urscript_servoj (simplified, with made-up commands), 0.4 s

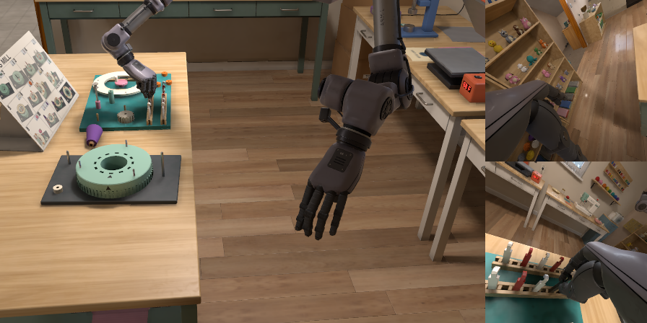R joints -23 53 72 92 -85 -136, 135 -543 94, -4 4 -100, -32 95 5, 0, tips 14 39 124, 21 54 125, 5 44 65, -12 41 57, -27 38 53. L joints 24 25 91 25 -78 0, 592 424 327, 0 0 -100, -100 0 0, 96, tips 15 12 123, 26 -105 124, 5 -106 125, -16 -106 122, -40 -102 103. Torso joints 787. Base. Camera 1310 769 947, -67 -50 -55, -61 79 3
right: servoj([-0.3953, 0.9304, 1.2554, 1.6070, -1.4877, -2.3714])
right: rq_move(255)
right: set_thumb([0.014, 0.039, 0.124])
right: set_index([0.021, 0.054, 0.125])
right: set_middle([0.005, 0.044, 0.065])
right: set_ring([-0.012, 0.041, 0.057])
right: set_little([-0.027, 0.038, 0.053])
left: servoj([0.4228, 0.4293, 1.5853, 0.4285, -1.3612, 0.0062])
left: rq_move(0)
left: set_thumb([0.015, 0.012, 0.123])
left: set_index([0.026, -0.105, 0.124])
left: set_middle([0.005, -0.106, 0.125])
left: set_ring([-0.016, -0.106, 0.122])
left: set_little([-0.040, -0.102, 0.103])
set_torso([0.787])
set_base([0.000, 0.000, 0.0000])

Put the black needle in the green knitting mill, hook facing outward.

right: servoj([-0.6846, 1.2789, 1.5493, 2.0160, -1.2214, -2.2077])
right: set_thumb([0.017, 0.049, 0.120])
right: set_index([0.020, 0.045, 0.121])
right: set_middle([0.005, 0.044, 0.064])
right: set_ring([-0.012, 0.042, 0.056])
right: set_little([-0.027, 0.040, 0.051])
left: servoj([0.4238, 0.4310, 1.5853, 0.4288, -1.3620, 0.0057])
set_base([0.000, 0.000, 0.0001])
